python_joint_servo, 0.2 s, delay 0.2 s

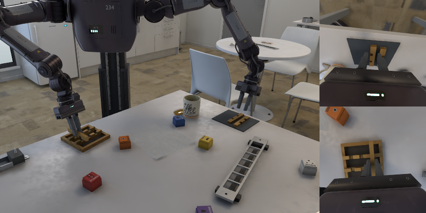R joints 90 38 -125 112 -37 -18 -77, 426 -81 53, 22 27 -94, 78 -63 0, 11. L joints 7 106 -87 77 6 43 49, 180 662 54, 24 -24 -94, 72 69 0, 27. Torso joints 736. Base. Camera 1435 242 640, -91 1 -42, 1 100 1
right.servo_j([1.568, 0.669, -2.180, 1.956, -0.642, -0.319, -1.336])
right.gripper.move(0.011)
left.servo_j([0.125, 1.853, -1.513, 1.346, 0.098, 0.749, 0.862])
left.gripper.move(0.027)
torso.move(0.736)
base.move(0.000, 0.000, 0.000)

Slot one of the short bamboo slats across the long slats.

right.servo_j([1.567, 0.665, -2.178, 1.953, -0.644, -0.319, -1.334])
right.gripper.move(0.000)
